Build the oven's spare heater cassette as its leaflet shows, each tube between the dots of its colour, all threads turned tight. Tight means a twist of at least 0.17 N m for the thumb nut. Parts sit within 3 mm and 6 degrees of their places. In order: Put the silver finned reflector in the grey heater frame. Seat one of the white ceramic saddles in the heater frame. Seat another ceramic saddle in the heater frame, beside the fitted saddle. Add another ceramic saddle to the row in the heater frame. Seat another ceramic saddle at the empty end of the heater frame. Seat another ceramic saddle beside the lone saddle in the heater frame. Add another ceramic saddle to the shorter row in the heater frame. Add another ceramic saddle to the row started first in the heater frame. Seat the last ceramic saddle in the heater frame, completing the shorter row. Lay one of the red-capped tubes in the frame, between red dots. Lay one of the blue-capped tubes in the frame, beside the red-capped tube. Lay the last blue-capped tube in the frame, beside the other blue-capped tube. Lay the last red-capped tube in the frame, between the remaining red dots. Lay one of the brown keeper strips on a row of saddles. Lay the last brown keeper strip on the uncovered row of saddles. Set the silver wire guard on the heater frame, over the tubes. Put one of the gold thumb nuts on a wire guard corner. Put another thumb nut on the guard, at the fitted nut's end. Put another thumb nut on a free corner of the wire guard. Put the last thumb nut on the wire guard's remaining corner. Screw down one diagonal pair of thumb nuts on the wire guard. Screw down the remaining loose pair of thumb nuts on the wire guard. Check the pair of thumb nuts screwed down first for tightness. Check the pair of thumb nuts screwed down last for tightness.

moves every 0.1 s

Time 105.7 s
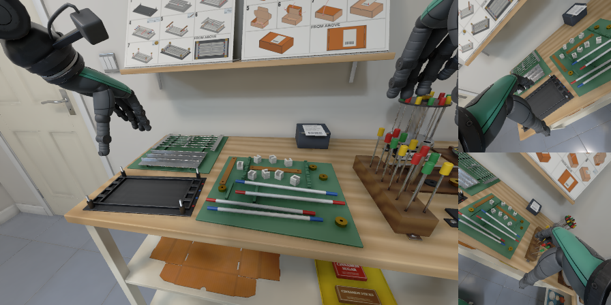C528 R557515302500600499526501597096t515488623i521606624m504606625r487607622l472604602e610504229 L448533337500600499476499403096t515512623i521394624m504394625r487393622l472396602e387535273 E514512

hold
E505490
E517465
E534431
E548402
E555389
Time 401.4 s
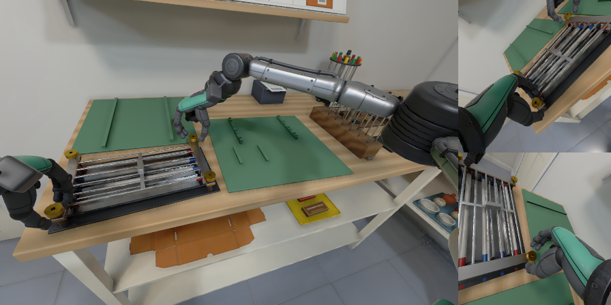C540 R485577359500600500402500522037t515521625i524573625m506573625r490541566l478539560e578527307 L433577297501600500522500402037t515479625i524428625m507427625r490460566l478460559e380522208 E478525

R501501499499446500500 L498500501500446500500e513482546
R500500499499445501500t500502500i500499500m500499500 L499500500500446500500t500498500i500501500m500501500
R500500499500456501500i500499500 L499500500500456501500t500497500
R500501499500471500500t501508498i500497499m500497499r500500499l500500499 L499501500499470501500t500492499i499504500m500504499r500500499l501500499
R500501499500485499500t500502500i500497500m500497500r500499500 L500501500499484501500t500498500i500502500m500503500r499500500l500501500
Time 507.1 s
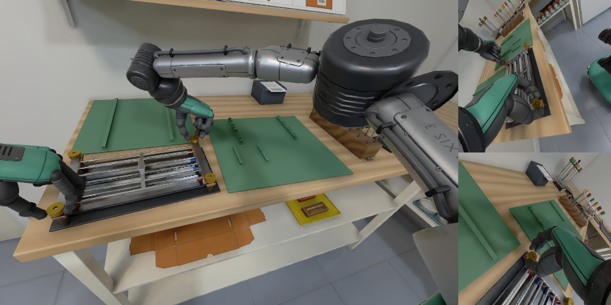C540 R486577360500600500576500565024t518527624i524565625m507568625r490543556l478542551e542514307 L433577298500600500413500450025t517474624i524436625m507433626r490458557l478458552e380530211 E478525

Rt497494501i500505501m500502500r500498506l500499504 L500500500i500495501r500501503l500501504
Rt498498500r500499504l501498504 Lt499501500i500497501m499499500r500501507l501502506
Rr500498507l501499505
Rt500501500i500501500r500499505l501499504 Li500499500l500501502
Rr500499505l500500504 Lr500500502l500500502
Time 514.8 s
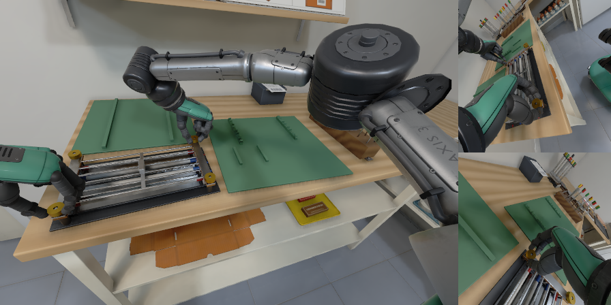C540 R486578358501600500581499559016t511531624i524564626m505560625r490542556l478542551e541515307 L433577298500600500413500450019t515473624i524440624m506438624r490457556l478459551e379531211 E478525

Rt499499500i500502500m500503501 Lt500501499i500497500m500497500
Rt501498500i500502500m500503500 Lt500501499i500497500m500497500
R500499501t501495500i500506500m500507500r500499501l500499501 L500498500t500502499i500497500m500496500
R500494501500499501500t503494500m501508500r500497503l501498503 L500493500t500502500
R501487500500498500500t503496500i499503500m502507500r500498506l500498505 L500487501500499500500
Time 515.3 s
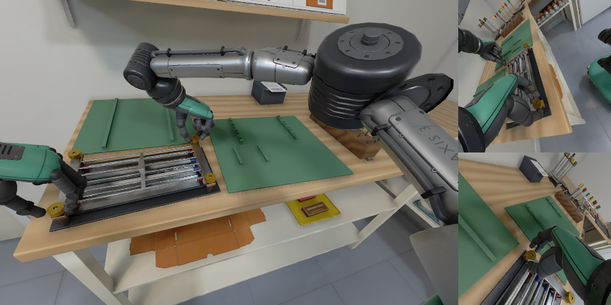C540 R486576359500600500580500559028t512525624i524570626m505568625r490540558l479540553e541515307 L433576298500600500413500451025t515475623i524436624m506434624r490457556l478459551e380530211 E478525

R502483495500496500500m501503500l500499503 L498484505500497500500t500500501i500497501m500499501r500502504l500500502
R505485488500492500500t502499500l500500502e515486498 L495486512500495500500t500500501i500496501m500497501l500501503e502492507
R511491475500484500500r500500502l501500502e533483499 L490492526500490500500t500500501i500496501r500502507l501502506e504492515
R517496462500475500500t501499500i500501500m500501500r500500502e547484498 L486497539500485500500t500501501i500496501m500497501r500500504e506494522
R521500454499470500500r500500502e554488496 L484499546500482500500t500501500r500500504l500500503e508496528
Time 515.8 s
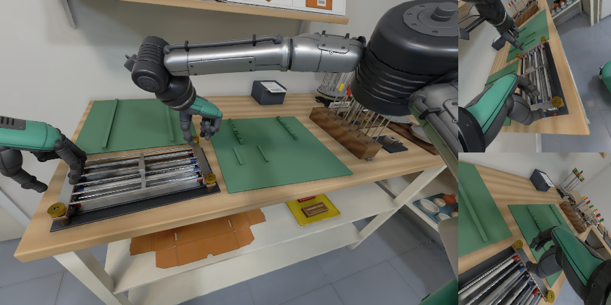C540 R491571347500600501561499579031t515524624i524570626m506570625r490540563l479539557e554509306 L428571310500600500423500437031t515476625i524431625m506431625r490459562l479461557e381527217 E478525

R521500452499469500500t500498500r500500502l500500502e553492493 L482500548500481500500t500502500i500498500m500498500r500500502l500500502e509496528
R520500453499469499500t500499500i500501500r500500502e550496491 L481500547501481500500t500501500r500500502l500500502e510496527
R518500456499471499500t500499500m500501500r500500502l500500502e546499489 L482500545501482501500t500501500i500499500r500500502e512496526
R514500466499477500500e535501490 L487499535501486501500e511496522
R510501477499485500500 L491500524501491501500r500501501l501500501
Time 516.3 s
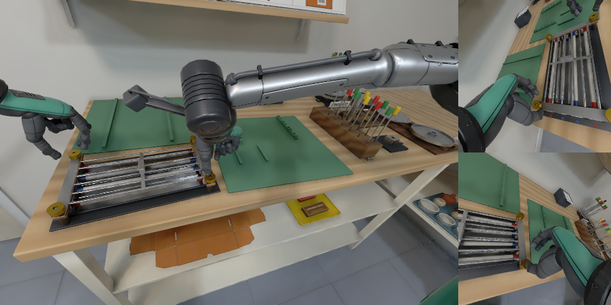C540 R499571326500600501517499598033t515523624i524571626m506572625r490540566l478539559e577506301 L420571331500600500444500417034t515477624i524429626m506429625r490459565l478460559e387525231 E478525

R505501488499492500500 L494500513501495500500r500501501
R502501495 L497500506
R500500498500499500500 L499500502500499500500
hold
hold
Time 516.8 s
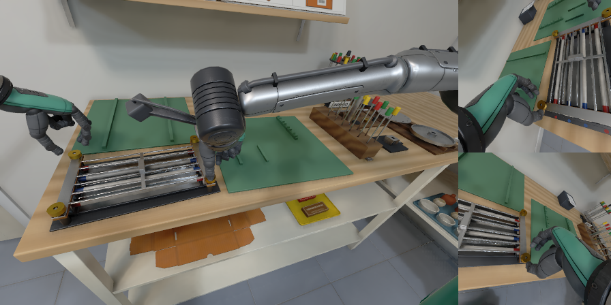C540 R500572323500600500512500599034t515523624i524571626m506572625r490540566l479539559e581507300 L419571334500600500447500415034t515477624i524429626m506429625r490460566l479461559e388525233 E478525

hold
hold
R498501499 L500504500
R497502499 L501510500
R497505499 L501514500
R499508499 L500514500
